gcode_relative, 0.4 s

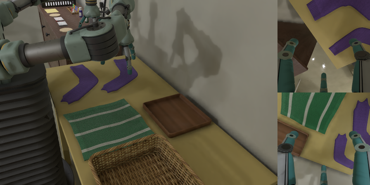R 529 -131 199, 0 0 -100, 0 100 0, 142, tips 0 -82 147, 71 41 147, -71 41 147. L 533 315 193, 0 0 -100, 0 -100 0, 142, tips 0 82 147, 71 -41 147, -71 -41 147. Base. Camera 191 -984 634, 37 76 -53, 91 -42 3

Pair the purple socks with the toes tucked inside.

T1 G91 G1 X-1.8 Y7.8 Z-6.5 A0.0 B0.0 C2.2 S137.4
T1 M100 (thumb) 0.0 8.0 0.0
T1 M100 (index) -6.5 -4.0 0.0
T1 M100 (middle) 6.5 -4.0 0.0
T2 G91 G1 X5.4 Y-1.7 Z-6.1 A-0.1 B0.1 C-1.5 S137.0
T2 M100 (thumb) 0.0 -8.0 0.0
T2 M100 (index) -7.5 4.0 0.0
T2 M100 (middle) 7.5 4.0 0.0
